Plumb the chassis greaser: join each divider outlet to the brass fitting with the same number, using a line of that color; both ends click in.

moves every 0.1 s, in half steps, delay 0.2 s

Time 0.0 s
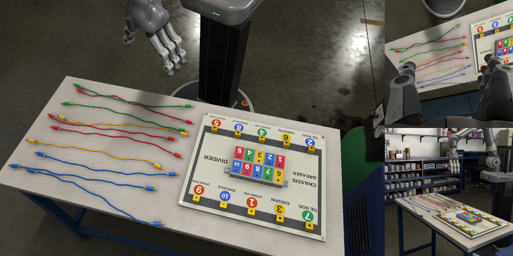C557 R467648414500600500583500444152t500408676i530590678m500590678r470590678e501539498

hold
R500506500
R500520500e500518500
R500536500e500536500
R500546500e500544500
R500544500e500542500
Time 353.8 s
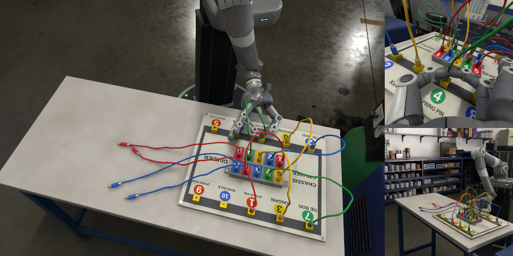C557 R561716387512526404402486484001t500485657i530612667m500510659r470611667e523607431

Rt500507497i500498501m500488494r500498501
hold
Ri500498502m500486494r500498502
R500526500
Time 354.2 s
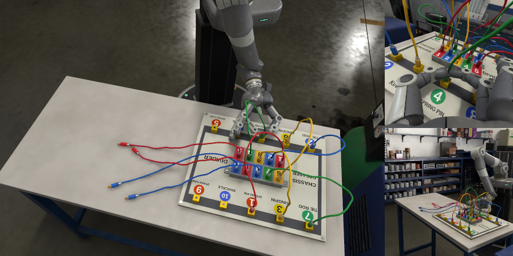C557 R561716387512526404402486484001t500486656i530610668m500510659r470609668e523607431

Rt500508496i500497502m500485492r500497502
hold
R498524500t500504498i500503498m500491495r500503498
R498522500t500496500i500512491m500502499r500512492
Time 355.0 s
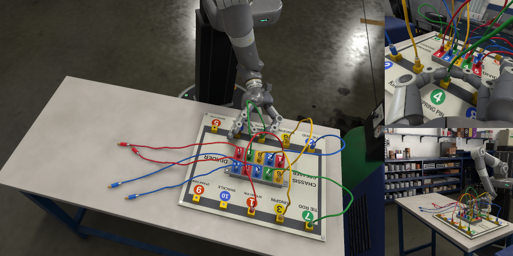C557 R560716387512527404403485483015t500481656i530623658m500519659r470622659e523606431

R447494536500488502500t500492502m500501500
R429486535500484502500t500496501e443474528
R415476533500480500500t500501500
R406470528500476500500t500503499
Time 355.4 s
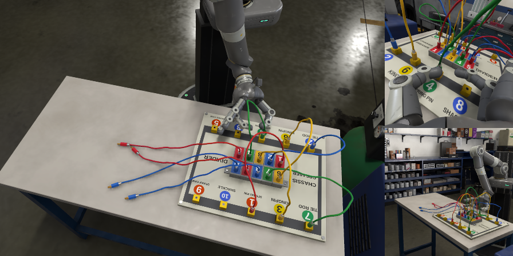C557 R548714394521527406405484474027t500472659i530625657m500522660r470624657e515602435

R408458524500472500500t500504499
R411444515498470500500
R414436503498468500500
R416434489500464500500
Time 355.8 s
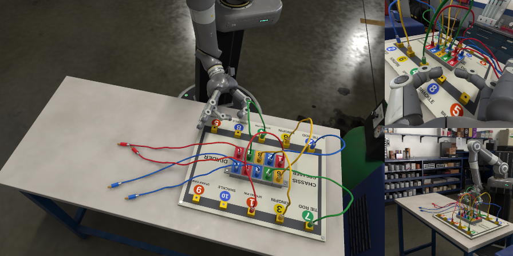C557 R530705399538527411411484457023t500475658i530625657m500522660r470624657e502588450

R415442473500458500500
R413454461500454500500
R423468458500454500500
R437478458500454500500
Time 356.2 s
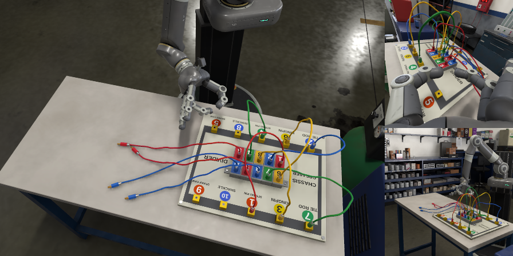C557 R512692394563527427428484432023t500476658i530625657m500522660r470624657e498580460

R446482461500454500500
R448486463500456504500
R452488467503460508500
R454486467503462510500
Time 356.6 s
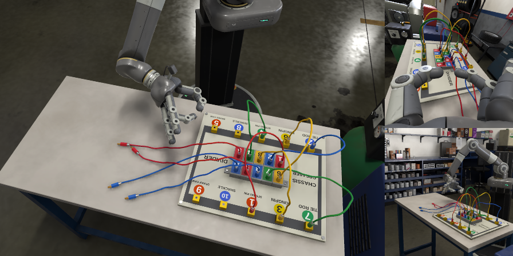C557 R499688386584529454456485411023t500476658i530625657m500522660r470624657e489590456

R455490469504462516500
R453494471504462522500
R453496469505464528500
R449500469504464542500
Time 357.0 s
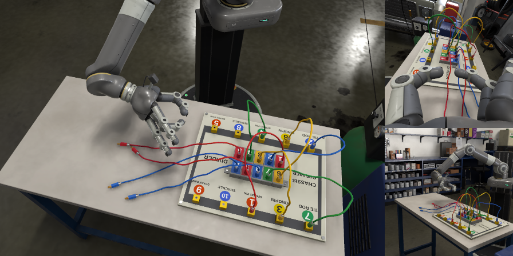C557 R489686380590540482487485402023t500476658i530625657m500522660r470624657e484603452

R441504470502466554500
R436508468498476561500
R434512469495484565500
R430512469493494569500
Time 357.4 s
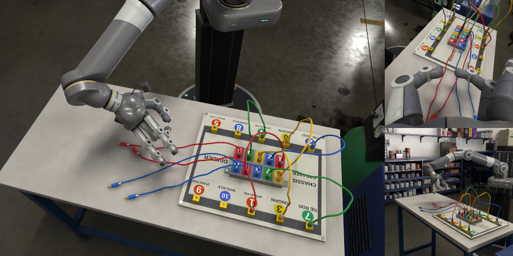C557 R474688373566575503517489402023t500476658i530625657m500522660r470624657e487611445

R426514469491502571500e571434491
R422514468489504568500e571444491
R422514468488504562500
R428516469491504547500
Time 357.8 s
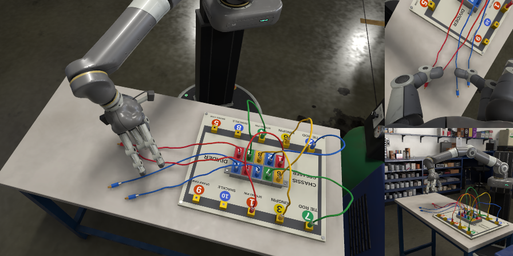C557 R456692366522597499522494403023t500476658i530625657m500522660r470624657e500601442

R441516476493502533500
R456516482496500521500
R473512489
R485504495
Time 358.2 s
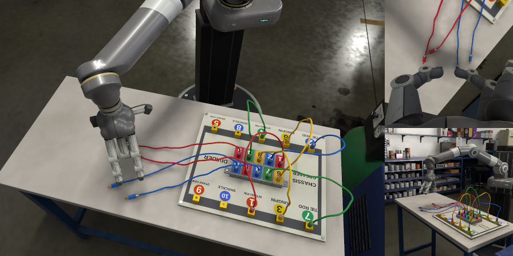C557 R445695362503600496522495403023t500476658i530625657m500522660r470624657e504602439

hold
hold
hold
B502500501
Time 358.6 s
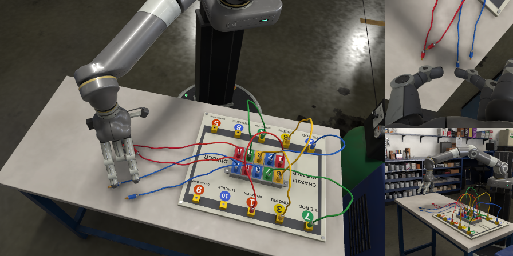C557 R443696361502600495522495403023t500476658i530625657m500522660r470624657e503604439

R498500502 B511500501
B526500500
B539500499
B546500500
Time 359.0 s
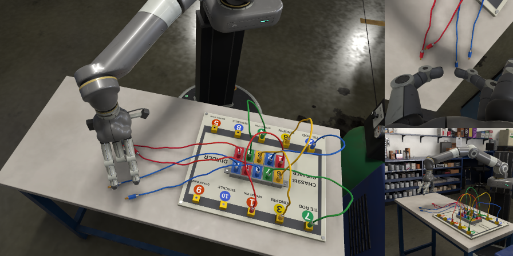C557 R445696354502600494522494403023t500476658i530625657m500522660r470624657e504603434

R502502498 B543500500
B532500500
B517500500
hold
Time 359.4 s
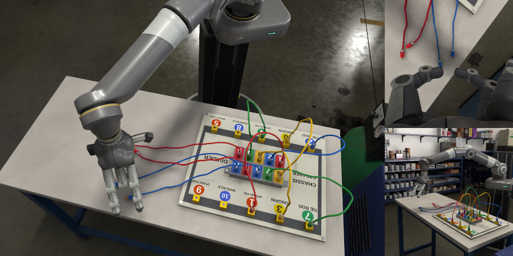C557 R449696337501600495522495403023t500476658i530625657m500522660r470624657e508604416

hold
hold
hold
R500516498
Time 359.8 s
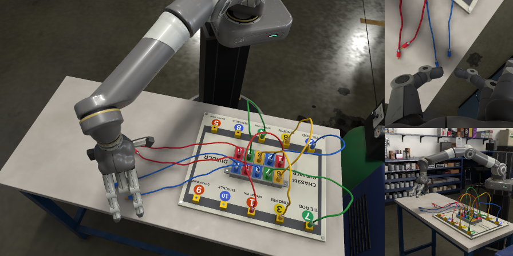C557 R449696337501600495522495403023t500476658i530625657m500522660r470624657e508604415

R500532500
R502554498
R504570496
R502578496
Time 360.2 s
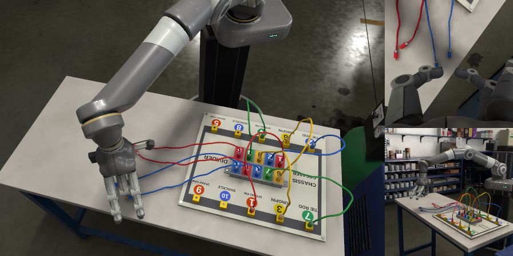C557 R449703337502600495522495403023t500476658i530625657m500522660r470624657e508607414

R502574496
R502556498
R502534498
R500516498
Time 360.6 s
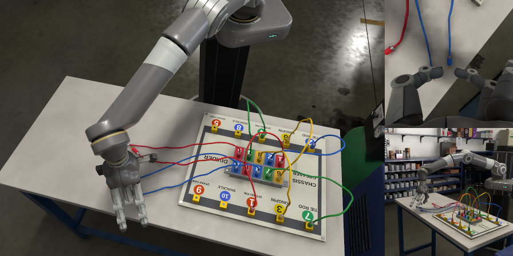C557 R449719336502600495522495403023t500476658i530625657m500522660r470624657e506615412

R500508500
hold
R500500500
hold
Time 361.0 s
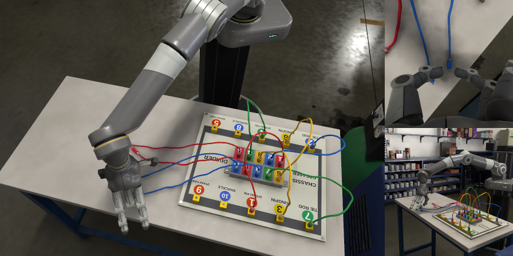C557 R449721336502600495522495403023t500476658i530625657m500522660r470624657e506616411

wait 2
R502512498500498502500
R503526494500494502500
R503538494
R502542496500498500500
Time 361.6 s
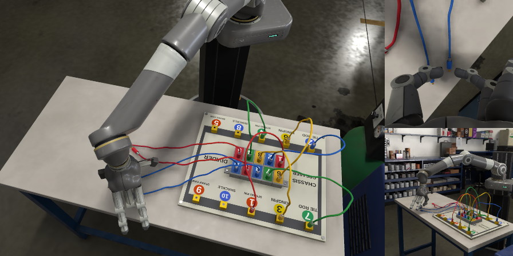C557 R449723336501600495523495403023t500476658i530625657m500522660r470624657e506618411

R502532498
R500518498
R500508500
hold
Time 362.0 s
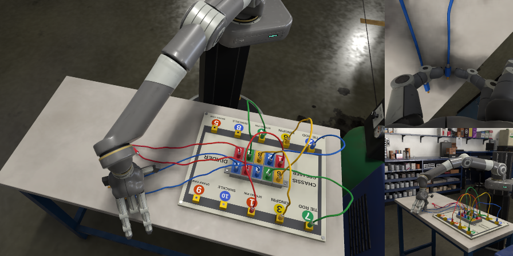C557 R449731335501600495525495403023t500476658i530625657m500522660r470624657e505623410

hold
hold
Rt500504500m500495500
hold
Rm500495500
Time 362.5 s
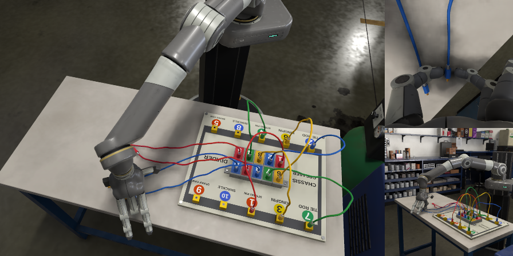C557 R449731335501600495525495403021t500477658i530625657m500521660r470624657e505623410

Rt500504500m500495500
Rm500495500
Rt500504500m500495500
Rt500504499m500495500
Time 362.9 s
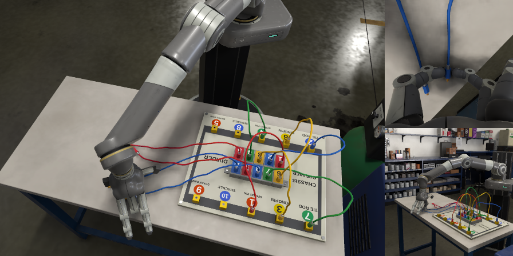C557 R449731335501600495525495403011t500481658i530625657m500515660r470624657e505623410

Rt500500499m500499500
Rt500501498i500498501m500497498r500499501
Rt500502498i500496504m500496497r500494505
R500498500i500493506m500495497r500493506
R500490500t500503499i500492506r500492506
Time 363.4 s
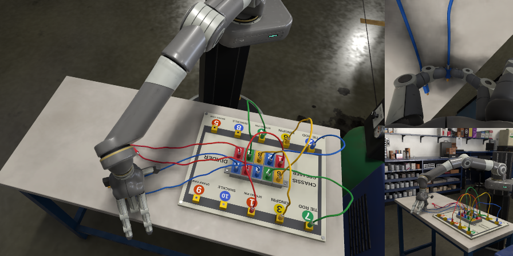C557 R449731335501600495525495403006t500482657i530623658m500512659r470623658e505623410

R500482500i500493505r500492506
R500474500i500493505m500495498r500492506
R500472500t500504498i500492505m500494497r500492505
R500474500500498500500i500492505m500493496r500492505
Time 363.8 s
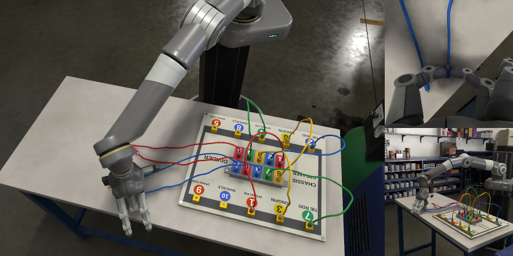C557 R449728335501600495525495403006t500483657i530615665m500512659r470613666e505621410

R500480500t500505498i500492505m500492496r500493504
Ri500493504m500491496r500492504
Rt500506497i500493504m500491495r500492504
Ri500492504m500490495r500493504
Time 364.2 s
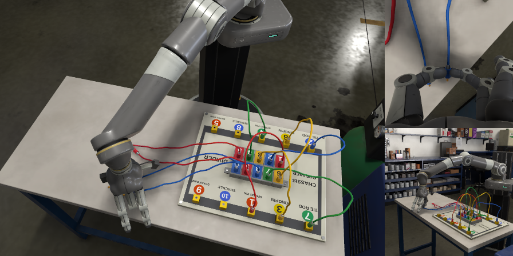C557 R449724335501600495526495404005t500483658i530604671m500512660r470603672e505618411

Rt500506497i500493504r500495503
hold
R502494502t500508496i500501500m500487492r500501500
R502484502i500505498m500486492r500505497
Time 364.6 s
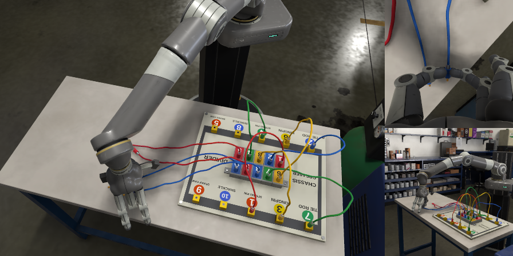C557 R449724335501600495526495403005t500483658i530597675m500511660r470597675e505618411

R504468502500502500500t500509495i500507497m500485491r500507496
R508452503500506500500t500510495i500506497
R513434505502510496500m500484490r500504498
R519422510503516488500
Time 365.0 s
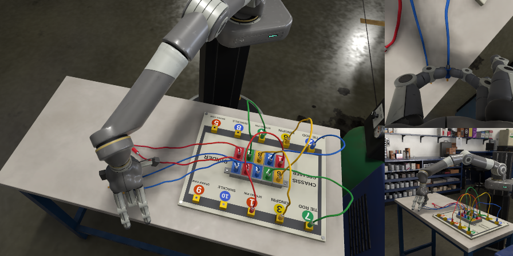C557 R451715335501600495523495403005t500483658i530604672m500511660r470603672e507613412

R526414513502520480500t500510494i500501499m500482489
R534410519503524472500
R541406524502528464500t500511494i500499500m500481488r500498501
R545406527500528458500t500512493i500498501m500480487e483462530
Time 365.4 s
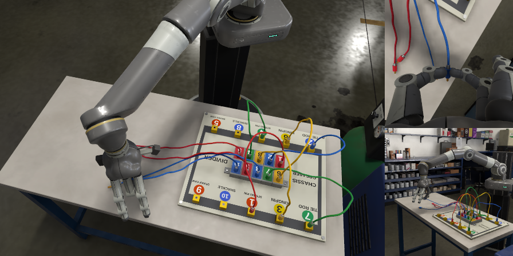C557 R456699338514599495508494401004t500484658i530605671m500511660r470605671e507604416

R547408531497528456500
R548412535495528454500t500513493i500497501m500479486r500497501
R549422547493528454500
R549436561491528455500t500513492i500497501m500478485r500497502
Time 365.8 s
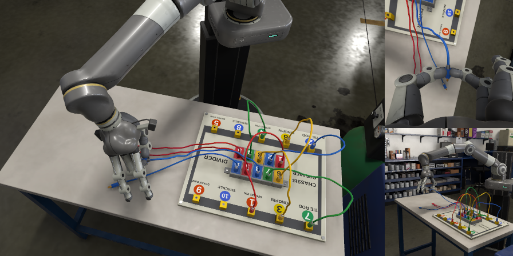C557 R468678344542590486484492402004t500484658i530603672m500511660r470603672e504593424

R548452573487526455500
R545470584485526457500t500514492i500498502m500476484r500497502
R544482592484526461500
R546492598482526462500t500515491i500497502m500475482r500497501
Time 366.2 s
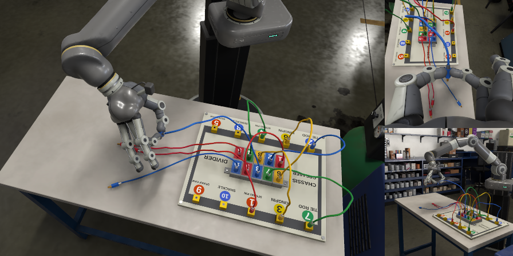C557 R480667362564568465459492409004t500484658i530600674m500511660r470599674e504576439

R549506599480526462500
R548524594478526462500i500497501r500497501
R549542587477524468500e471500531
R551560581481520476500
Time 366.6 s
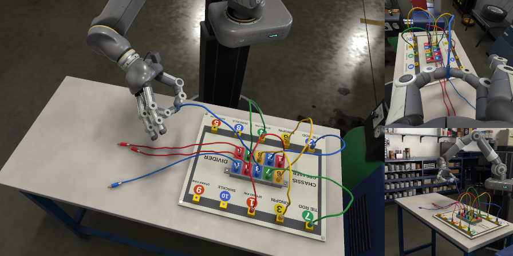C557 R489667380570545444441491420004t500484658i530597675m500511660r470596675e502567454

R554568575486516483500i500499501r500499501
R555570567493510489500
R560568556497504494500
R570566539
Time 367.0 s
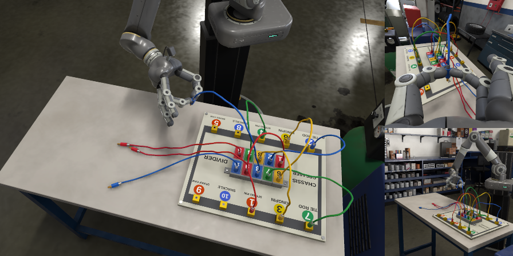C557 R501681396566528431430491429004t500484658i530596676m500511660r470595676e494571456

R581562524
R587560507
R588560495
R581562488502502502500
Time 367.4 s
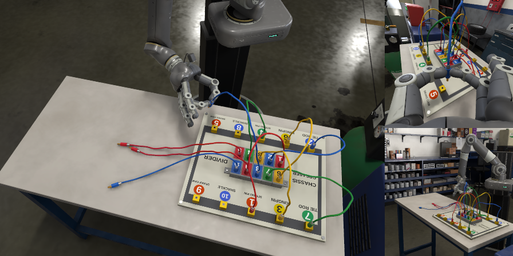C557 R521697401566527430430491430004t500484658i530595677m500511660r470595676e489579451

R571560485502508502500
R560554478502512500500
R549544473500514500500m500474481
R539530470500516502500
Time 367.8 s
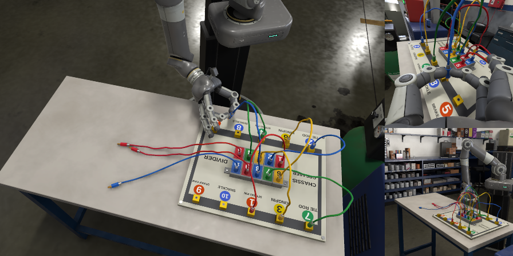C557 R534708398563528427426492433004t500484658i530595677m500511660r470595676e486591440

R531516473502516502500
R520506482502512500500
R511502489500508500500
R505500493
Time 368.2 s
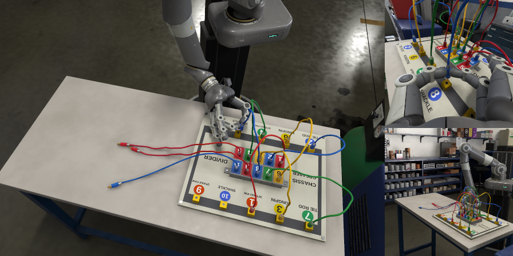C557 R541713392554528421419492442004t500484658i530595677m500511660r470595676e487597434

hold
hold
hold
hold
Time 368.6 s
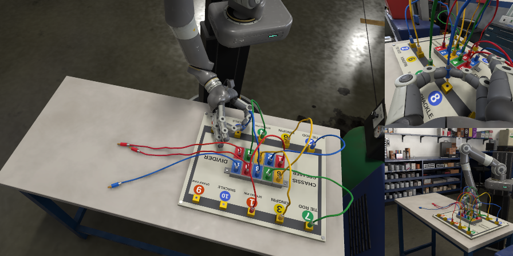C557 R542713391553528420418491443004t500484658i530595677m500511660r470595676e487597433

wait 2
R496508502
R494516505
R494518503
R496514502
R498512502
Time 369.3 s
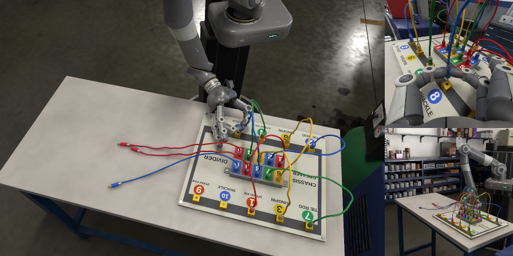C557 R541715392553528420418492443004t500484658i530595677m500511660r470595676e485600433

R498510502
R496506502
R494504505
R492504505
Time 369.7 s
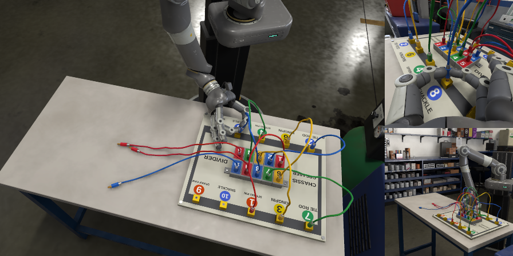C557 R541718392553528420418491443004t500484658i530595677m500511660r470595676e484603433

R491506507
R491506507
R492506505
R494504505
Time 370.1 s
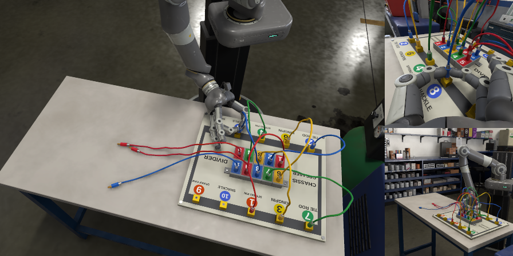C557 R540718393553528420418492443004t500483659i530595677m500511660r470595676e483604433

R496504504
R496504502
hold
hold
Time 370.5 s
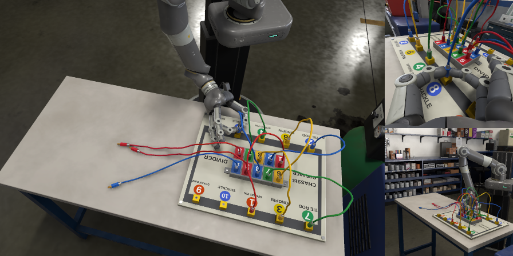C557 R539719393553527420418492443004t500483660i530595677m500511660r470595676e483604433

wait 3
R498500502t500509495m500486492
R498500500t500500499m500499500
Rt500498500m500501500
Rt500497500m500503500
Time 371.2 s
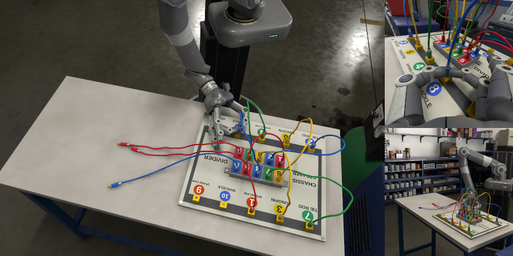C557 R539719393553528420418492443005t500482660i530595677m500511660r470595676e483604433

R500498500t500496500m500504500
Rt500496500i500508496m500506500r500509496
R502494500t500499499i500517491r500517491
R502490500t500501499i500517490r500519489
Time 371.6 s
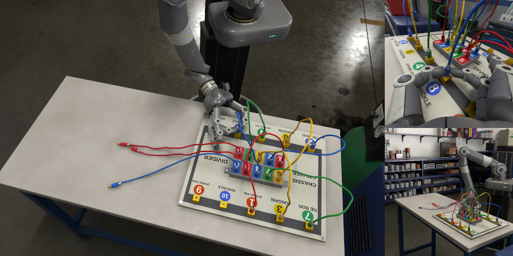C557 R539719393553528420418491443014t500478660i530599675m500515660r470599675e483604433

R502486500t500502499i500514491r500515490
R504482500t500507499i500514488m500495500r500515488
R504484500
R502490498i500510491m500494499
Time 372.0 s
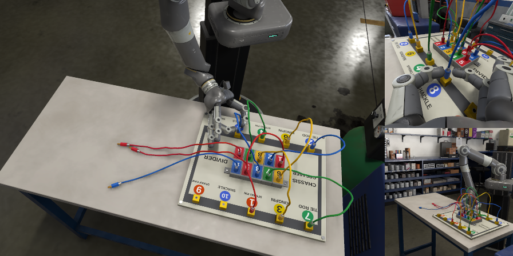C557 R539716393553528420418492443013t500480658i530614666m500517661r470617663e484600434

R502494498t500504500m500494500r500503497
Rt500504500m500495500
Rt500504500m500498500
R500502500t500503498i500505495m500494497r500500501
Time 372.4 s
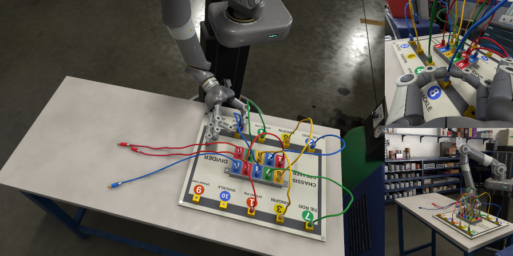C557 R540714393553528420418491443002t500485659i530619662m500510661r470624657e485599434

R498508500t500504497i500503497m500492496r500497503
R498514500i500502499m500491495r500495505
R498516500t500505496i500501499m500491495r500493506
R496520500t500506496i500501499m500491495
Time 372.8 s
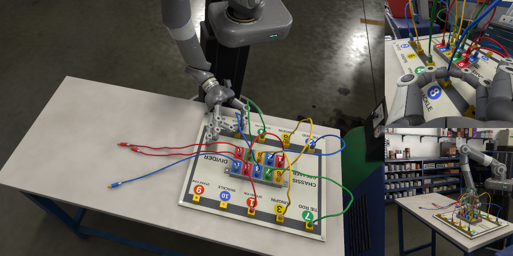C557 R540715393553528420418492443001t500485659i530618663m500510660r470622659e485600434

R496526498i500498501m500490495r500497502
R498524498t500507496i500496503m500489495r500497502
R498524496i500495504m500488494r500496503
R495524494t500508496i500494504r500495504
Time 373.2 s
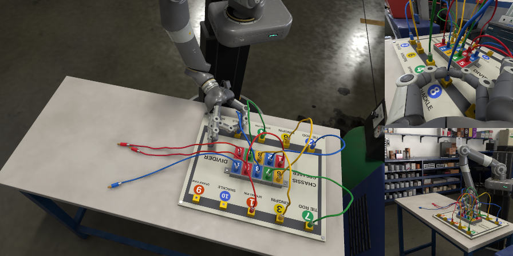C557 R540716393554527420418492443001t500486658i530617664m500510660r470616664e484602433

R498524496
R502524496t500509496m500486493r500497502
Rt500509495i500497502
Rt500509495i500497502m500485492
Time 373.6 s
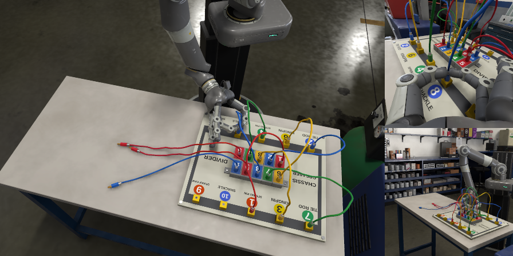C557 R540716393553527420418492443001t500486657i530611667m500510660r470611668e484602433

Rt500510495i500496502m500484491r500498501
Ri500497502m500483491r500497502
hold
R500522498t500505497i500504498m500490494r500502498
R500520498t500497499i500512492m500502498r500511492
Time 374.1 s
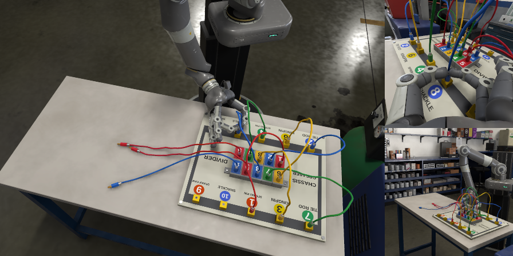C557 R540716393554527420418492443001t500486657i530607670m500510660r470609669e484602433

R498516498t500491500i500516489m500510500r500515489
R494510503t500489501i500513489m500512501r500513490
R485504514t500488503m500512502
R477500527t500489504i500503497m500505501
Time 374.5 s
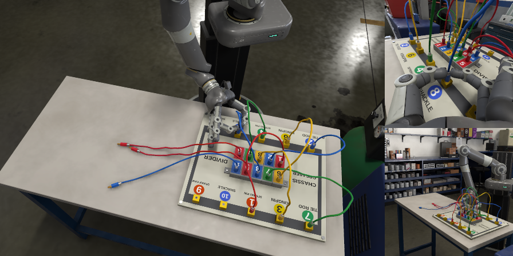C557 R539716393553528420418492443015t500481655i530622660m500519659r470623658e484601433

R465492534t500494502i500503497r500503497
R452482539t500500501i500503497m500499500
R440476542500498500500t500502500i500503497
R432470543500496500500i500503497
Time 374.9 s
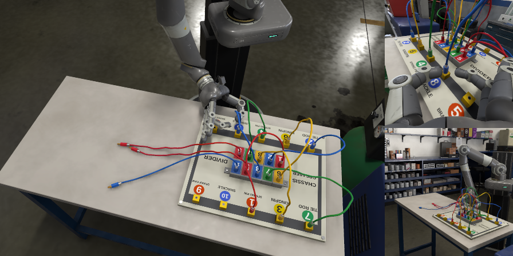C557 R532715400553528420418491443025t500474658i530620661m500522660r470622660e480599440

R425460534498494500500i500503497
R420450524498492500500i500506495
R419442510500488500500
R417440495500486500500
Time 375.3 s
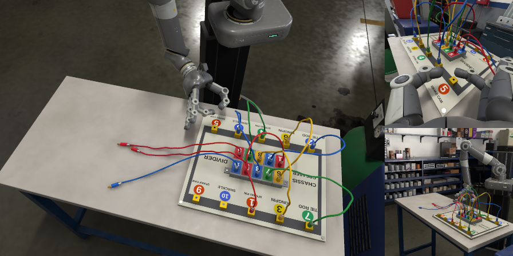C557 R516706408556528422421491440023t500475658i530618663m500522660r470622659e480588451

R417448472500486500500
R415460455500488500500e512492495
R415474436500490500500e504510479
R414486427502492504500
